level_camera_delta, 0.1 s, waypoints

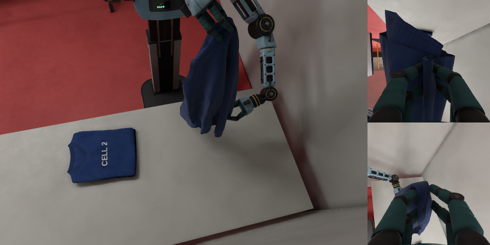R 138 541 497, 70 56 -44, -16 -47 -87, 0, tips 17 -8 132, 19 7 133, -19 7 132, -19 -5 132. L 256 1074 475, -87 29 -39, 41 0 -91, 0, tips 18 5 132, 19 -10 132, -19 1 128, -19 15 130. Base. Camera 1362, 5 93 38, 100 -5 0

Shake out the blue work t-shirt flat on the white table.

R485505497501501500500t501528482i500461470m500462471r500536471 L527473511499495490500t500473483i500539471m500528477r500468481 B500500500
